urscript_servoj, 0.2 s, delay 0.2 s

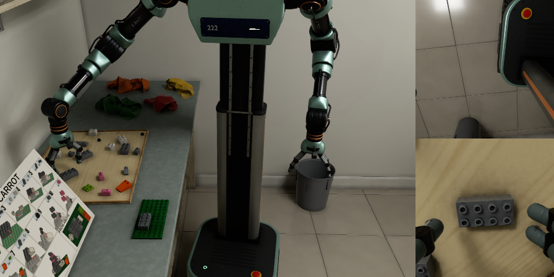R joints -11 49 63 56 -63 11, 307 -609 861, 1 0 -100, 84 -55 1, 78, tips 0 -48 146, 12 47 146, -12 47 146. L joints -52 13 102 11 -50 93, 65 301 787, 0 0 -100, 0 -100 0, 126, tips 0 75 145, 12 -74 147, -12 -74 147. Torso joints 915. Base. Camera 1447 195 1681, -85 -19 -49, -21 98 -2
servoj([-0.1853, 0.8579, 1.1074, 0.9859, -1.0925, 0.1877]) # right
rq_move(97) # right
set_thumb([0.000, -0.048, 0.146]) # right
set_index([0.012, 0.047, 0.146]) # right
set_middle([-0.012, 0.047, 0.146]) # right
servoj([-0.9009, 0.2262, 1.7762, 0.1851, -0.8747, 1.6263]) # left
rq_move(0) # left
set_thumb([0.000, 0.075, 0.145]) # left
set_index([0.012, -0.074, 0.147]) # left
set_middle([-0.012, -0.074, 0.147]) # left
set_torso([0.915])
set_base([0.000, 0.000, 0.0000])

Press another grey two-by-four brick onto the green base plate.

servoj([-0.0941, 0.7810, 0.9638, 0.9248, -1.0590, 0.1004]) # right
rq_move(96) # right
set_index([0.012, 0.048, 0.146]) # right
servoj([-0.9013, 0.2262, 1.7761, 0.1850, -0.8738, 1.6264]) # left
set_base([0.000, 0.000, 0.0001])
